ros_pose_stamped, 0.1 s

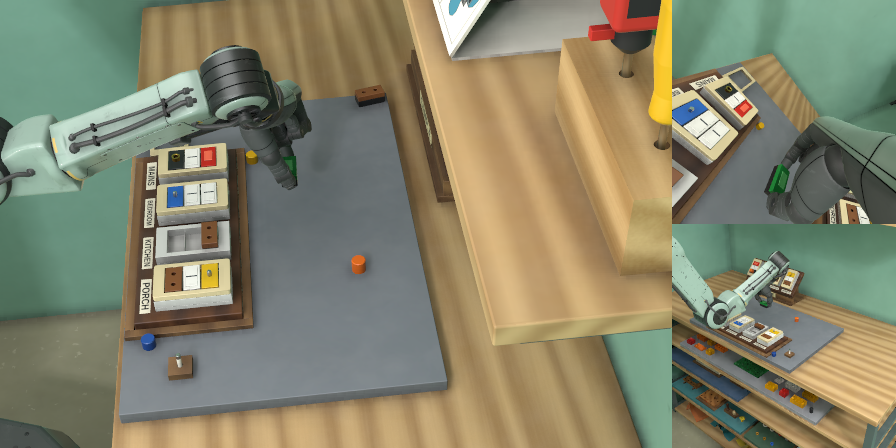R 652 -17 110, 26 -6 -96, 22 98 0, 22, tips 20 29 149, 20 86 150, 8 53 77, -13 50 68. Camera 460 -1171 1071, 16 72 -68, 96 -26 -5
pose: {position: {x: 0.6522, y: -0.0168, z: 0.1102}, orientation: {x: 0.107, y: 0.985, z: -0.014, w: 0.135}}
gripper: {position: 0.0220}
thumb: {thumb_x: 0.0196, thumb_y: 0.0287, thumb_z: 0.1487}
index: {index_x: 0.0201, index_y: 0.0861, index_z: 0.1500}
middle: {middle_x: 0.0081, middle_y: 0.0534, middle_z: 0.0766}
ring: {ring_x: -0.0132, ring_y: 0.0505, ring_z: 0.0680}

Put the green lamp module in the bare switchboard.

pose: {position: {x: 0.5976, y: -0.0352, z: 0.1090}, orientation: {x: 0.100, y: 0.986, z: -0.014, w: 0.130}}
gripper: {position: 0.0070}
thumb: {thumb_x: 0.0205, thumb_y: 0.0410, thumb_z: 0.1464}
index: {index_x: 0.0216, index_y: 0.0741, index_z: 0.1478}
middle: {middle_x: 0.0081, middle_y: 0.0544, middle_z: 0.0756}
ring: {ring_x: -0.0142, ring_y: 0.0514, ring_z: 0.0670}
